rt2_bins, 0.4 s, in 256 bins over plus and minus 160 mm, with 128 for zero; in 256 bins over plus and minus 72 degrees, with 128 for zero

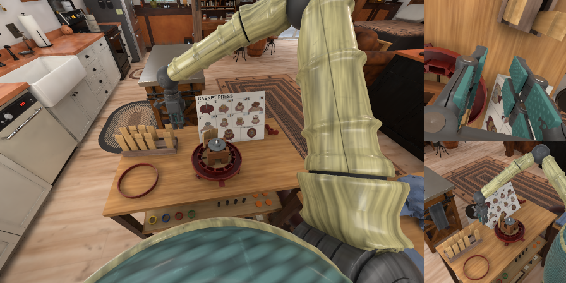R 737 -60 222, -1 -1 -100, 97 -23 -1, 30. Base. Camera 126 -27 705, 65 -23 -72, -33 -94 0

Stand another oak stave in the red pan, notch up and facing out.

0 146 174 116 128 127 126 186 128 128 128
